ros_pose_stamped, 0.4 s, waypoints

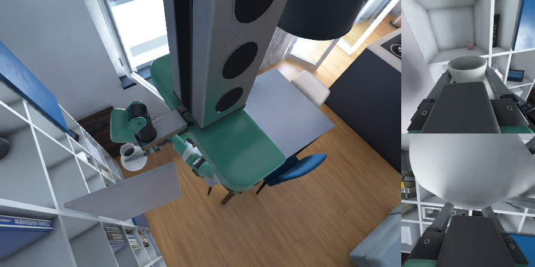R 313 -286 1250, 98 17 -5, 5 1 100, 60. L 313 -225 1338, 99 -17 -3, -17 -99 -2, 70. Base. Camera 230 274 2310, -28 -36 -89, -84 55 4
right_pose: {position: {x: 0.3131, y: -0.2858, z: 1.2496}, orientation: {x: 0.467, y: 0.556, z: 0.526, w: 0.443}}
right_gripper: {position: 0.0595}
left_pose: {position: {x: 0.3129, y: -0.2253, z: 1.3375}, orientation: {x: 0.716, y: -0.066, z: 0.693, w: 0.052}}
left_gripper: {position: 0.0703}
base: {forward: 0.0000, left: 0.0000, turn_left: 0.000}

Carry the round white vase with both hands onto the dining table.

right_pose: {position: {x: 0.3142, y: -0.2850, z: 1.2509}, orientation: {x: 0.467, y: 0.554, z: 0.528, w: 0.443}}
right_gripper: {position: 0.0590}
left_pose: {position: {x: 0.3132, y: -0.2275, z: 1.3401}, orientation: {x: 0.717, y: -0.064, z: 0.692, w: 0.059}}
left_gripper: {position: 0.0612}
base: {forward: -0.0097, left: 0.0768, turn_left: -0.110}
